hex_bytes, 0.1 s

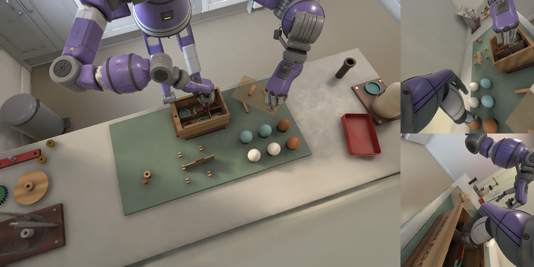R -11 735 428, 17 94 -31, 97 -10 22, 0, tips 15 42 124, 18 54 126, 7 44 68, -10 41 60. L 217 646 377, 23 95 -20, 67 0 74, 30, tips 15 -16 124, 15 -78 125, 6 -44 74, -10 -40 66. Base. Camera 825, -4 92 39, 100 4 0

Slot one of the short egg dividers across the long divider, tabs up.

8157FA82B800800800FFF80B8147FD8008008008008017F08008047EF800800800800800800B06800800800800800800800800800800800800800800800
